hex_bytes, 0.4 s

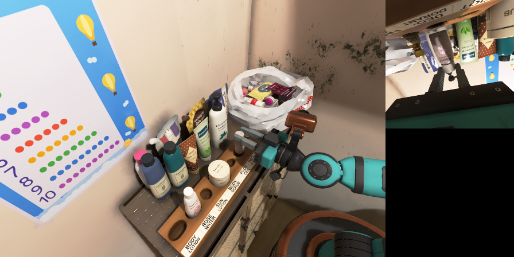R 88 475 429, -76 1 65, -65 -4 -76, 27. Camera 601, -9 71 70, 99 13 0

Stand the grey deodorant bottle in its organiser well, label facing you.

9337F98088058137F9D58
